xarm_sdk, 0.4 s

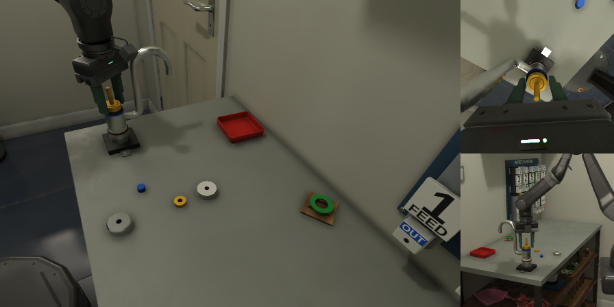R 535 -90 123, 0 0 -100, -93 -37 0, 46. Base. Camera 300 -671 481, 58 48 -66, 68 -73 7
arm.set_servo_cartesian([534.7, -90.4, 123.2, 179.8, -0.1, -68.0])
arm.set_gripper_position(359)
base.move(0.0, 0.0, 0.0)

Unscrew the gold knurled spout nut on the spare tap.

arm.set_servo_cartesian([534.7, -90.3, 123.6, 179.9, -0.1, -36.9])
arm.set_gripper_position(27)
